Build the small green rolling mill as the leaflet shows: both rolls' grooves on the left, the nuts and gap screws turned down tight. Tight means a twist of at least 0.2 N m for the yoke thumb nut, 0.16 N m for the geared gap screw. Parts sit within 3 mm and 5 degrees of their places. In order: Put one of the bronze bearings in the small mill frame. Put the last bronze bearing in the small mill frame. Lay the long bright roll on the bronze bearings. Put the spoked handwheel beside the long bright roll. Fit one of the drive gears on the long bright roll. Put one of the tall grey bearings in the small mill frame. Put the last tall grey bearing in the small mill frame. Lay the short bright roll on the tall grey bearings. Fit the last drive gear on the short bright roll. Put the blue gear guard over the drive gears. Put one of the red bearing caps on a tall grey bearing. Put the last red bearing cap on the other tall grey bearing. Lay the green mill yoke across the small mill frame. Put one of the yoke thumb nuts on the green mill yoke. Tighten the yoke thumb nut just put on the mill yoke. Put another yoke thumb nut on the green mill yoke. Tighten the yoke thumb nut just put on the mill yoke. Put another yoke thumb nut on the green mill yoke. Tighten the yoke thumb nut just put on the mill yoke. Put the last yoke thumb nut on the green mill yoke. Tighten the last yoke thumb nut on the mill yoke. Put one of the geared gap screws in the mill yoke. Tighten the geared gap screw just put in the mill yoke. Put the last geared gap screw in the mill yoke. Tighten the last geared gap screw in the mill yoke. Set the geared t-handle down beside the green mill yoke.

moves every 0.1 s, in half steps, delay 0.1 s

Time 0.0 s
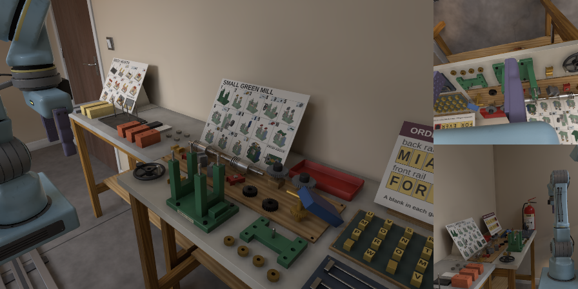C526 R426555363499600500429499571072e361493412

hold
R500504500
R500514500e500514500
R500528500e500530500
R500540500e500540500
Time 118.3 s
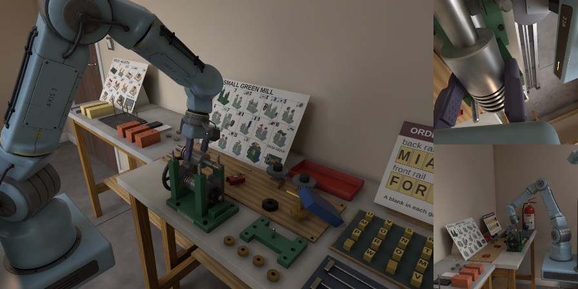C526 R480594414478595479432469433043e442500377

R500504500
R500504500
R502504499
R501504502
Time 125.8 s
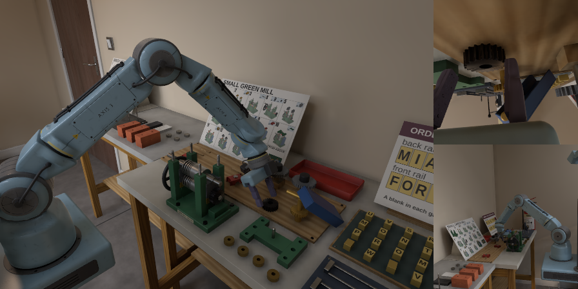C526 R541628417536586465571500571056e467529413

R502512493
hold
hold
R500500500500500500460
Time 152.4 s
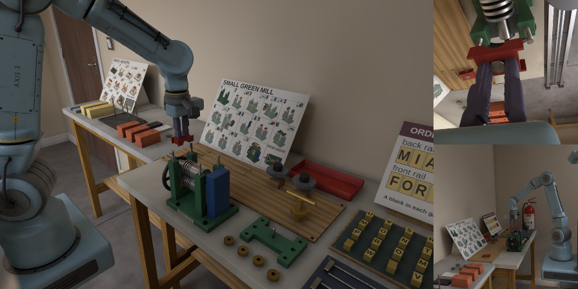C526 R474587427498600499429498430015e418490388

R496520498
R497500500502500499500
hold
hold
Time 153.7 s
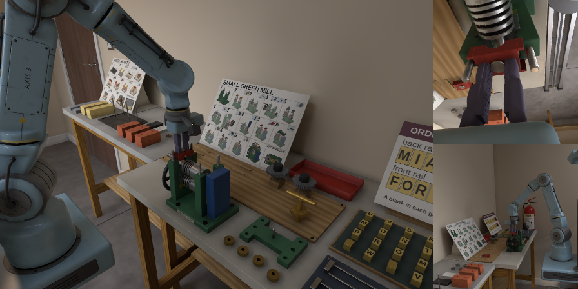C526 R473593427499600500430499429015e421491389

R498510501
R500510500
R500510500
R500510500
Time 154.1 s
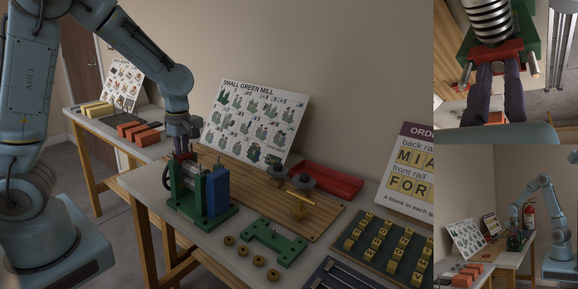C526 R473596427499600500430499429015e423492390

R500510500
R500510500
R500510500
R500508500
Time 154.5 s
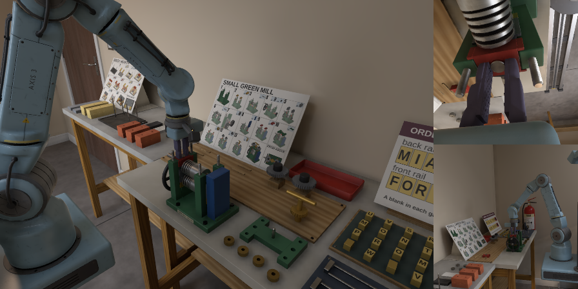C526 R473598427499600500430499429015e424493390

R500508500
R500510500
hold
hold
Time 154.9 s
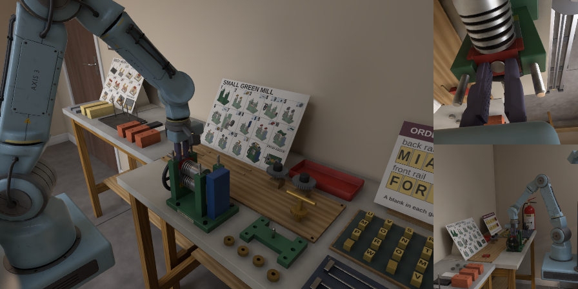C526 R473600427499600500430499429015e425493391

R500500500
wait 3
R500500500500500500510
R500500500500500500504
hold
hold
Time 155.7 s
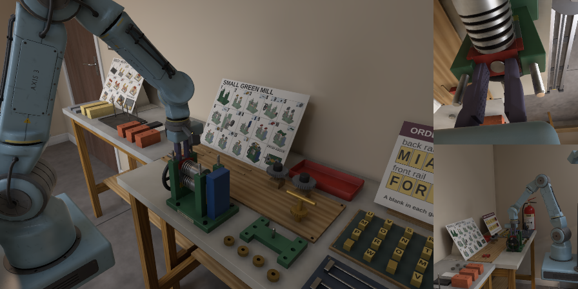C526 R473600427499600500430499429019e425493391

hold
R500502500
R499502498
R499482498
R499456498
R499438498
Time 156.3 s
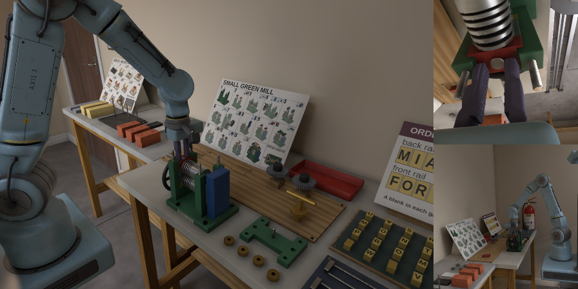C526 R473595427499600500430499429019e422492390

R500438503
R501460540
R502484588498498501500
R502500614498496501500
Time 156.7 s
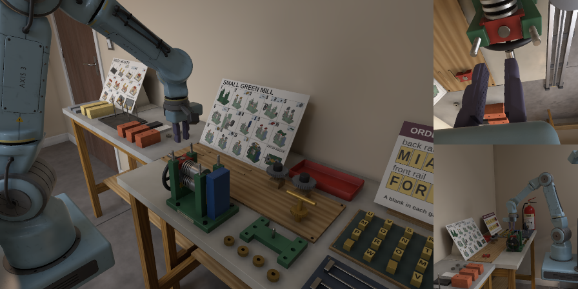C526 R473586436499600500430499428019e420491391

R501502617500496500508
R501504617
R502514614500496500500
R500538602
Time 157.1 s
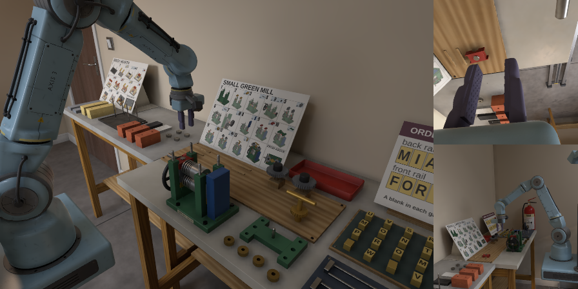C526 R473588462499600499432498426027e431498404

R501562591503496500500
R501584578503496500500
R500596564500496500500
R499602557500496500500
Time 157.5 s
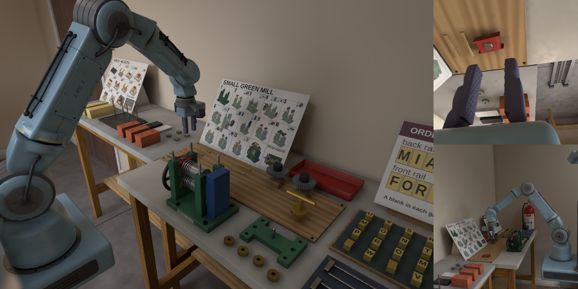C526 R473605479498600499434498424027e441509419

R501600553
R502566534502498499500
R500526513
hold
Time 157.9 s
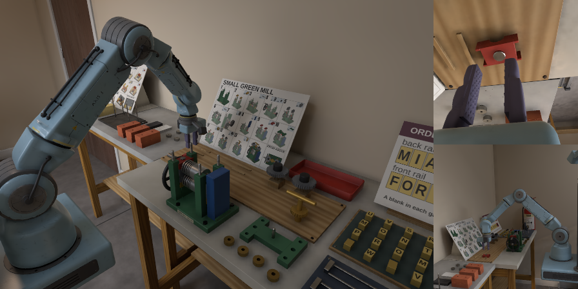C526 R473619487499600499436498423027e446518429

hold
hold
hold
R492522506
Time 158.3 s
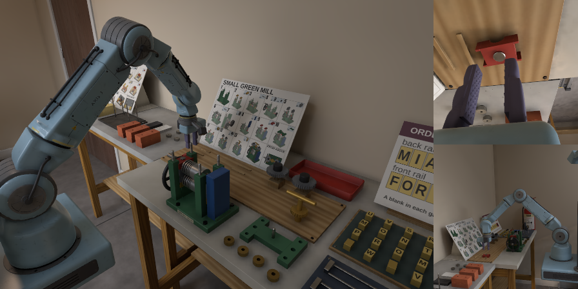C526 R473619487499600499436499423027e446518428

R486544514498500501500
R487546516
R496534511
R501518504
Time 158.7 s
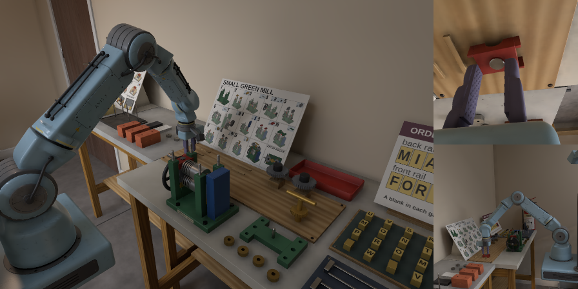C526 R471627490498600499436498423027e447523433

hold
R500504500500498500490
R501504502500498500490
R501504502500500500490
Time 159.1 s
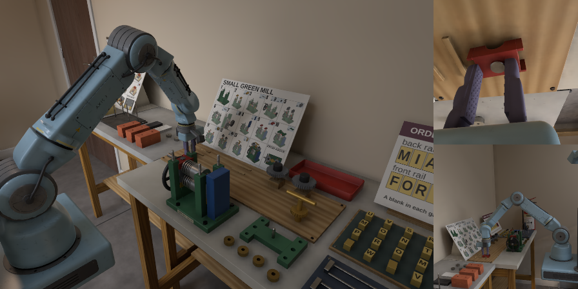C526 R471628490499600499436499423019e447523433

R500504500498500501490
R500504500498500501491
R500504500498500501492
R500504500498500501492
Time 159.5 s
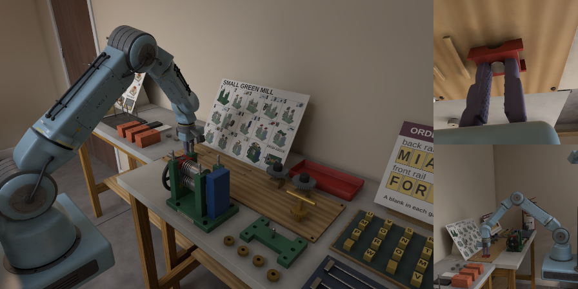C526 R471628490499600499436499423015e447523434

R500504500498500501492
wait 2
R499472498
R501436494
R506404475502502499500
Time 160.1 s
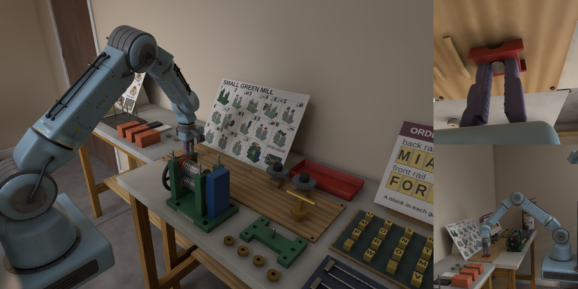C526 R471624490499600498436498423015e446520431

R511394453
R513390443501502502500
R515390442498504501500
R516388441
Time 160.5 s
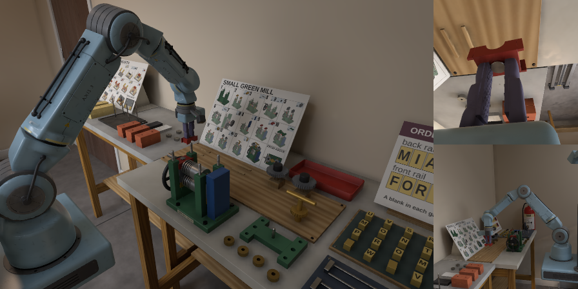C526 R474600480499600499435499424015e439506417

R515390439500502500500
R518402427500504500500
R521418414
R526446398500504500500
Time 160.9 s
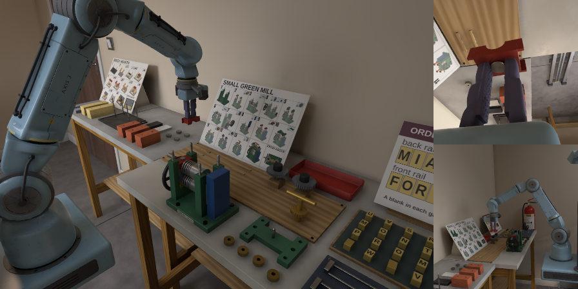C526 R478578465499600499433499426015e430497403

R530470387
R531488383500502500500
R532498380498504501500
R532500377
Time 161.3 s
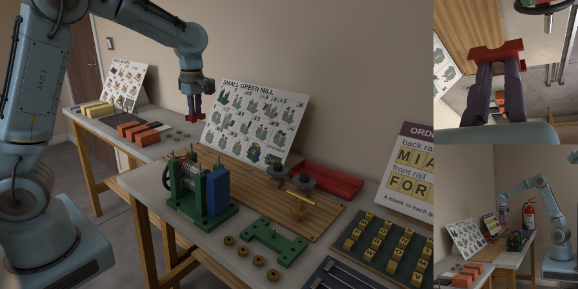C526 R484572440499600500431499427015e424492391

R532502380500502500500
R531514383500504500500
R530534394
R520572433500502500500
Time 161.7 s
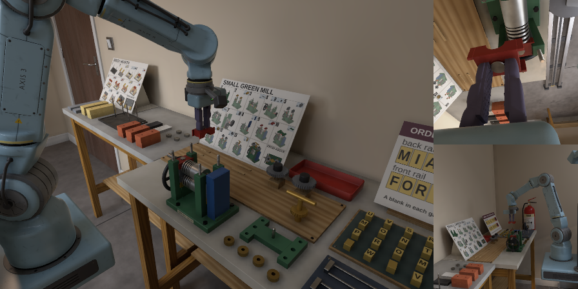C526 R491575414498600500429499429015e423491384

R510598471
R505568493
R500522500
hold
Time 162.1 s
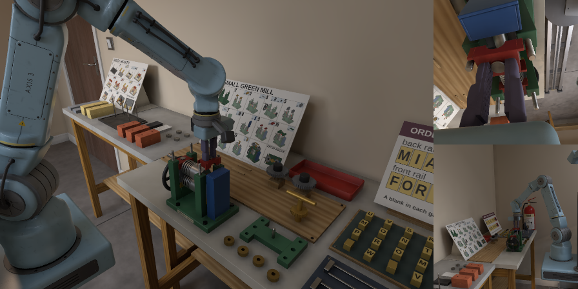C526 R493590407498600500429498430015e429494384

hold
hold
R500500500
R500502500
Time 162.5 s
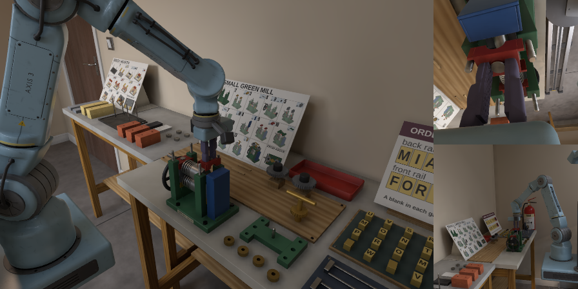C526 R493590407498600500429499430015e429494384

R500506500
R500508500
R502510499
R500510497499498498500
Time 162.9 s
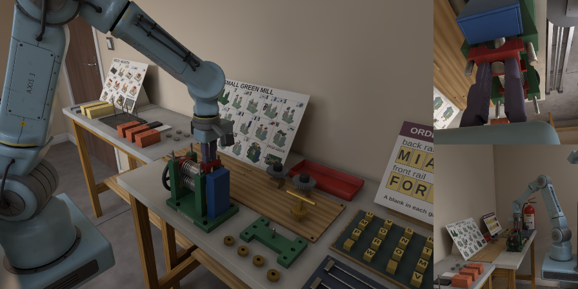C526 R493592407498600500429499430015e430494384

R499510498
R500510500
R502510499
R502510499
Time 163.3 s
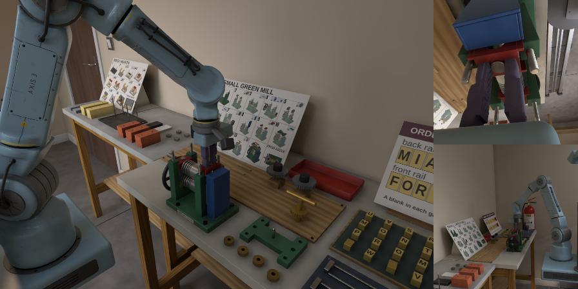C526 R493594407499600499430499429015e431495384

R502510499
R502510499
R502510499
R502510499
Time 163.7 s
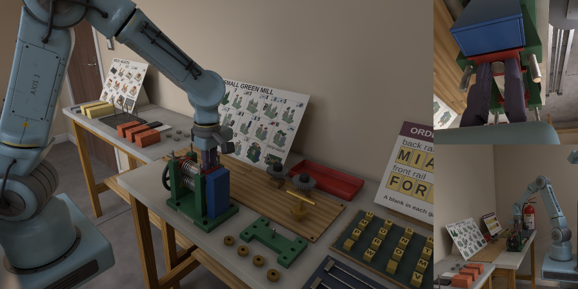C526 R493596407499600499430499429015e433495385

R502510499
R502510499
R500510500
R500510500
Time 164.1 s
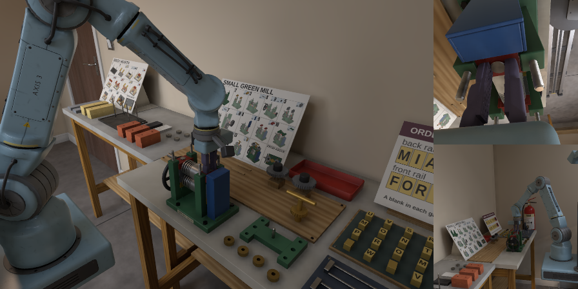C526 R493599407499600499430499429015e434496385

R500510500
R499508498
hold
hold
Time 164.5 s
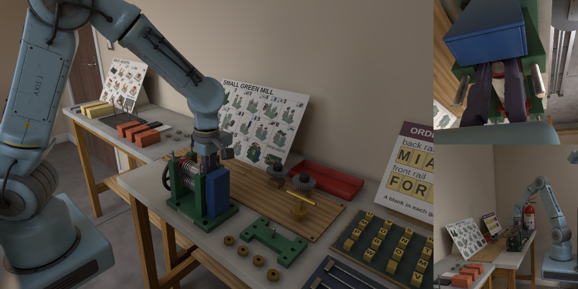C526 R493600407500600499430499429015e434496385

R500500500500500500500
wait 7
R500500500500500500510
R500500500500500500504
hold
hold
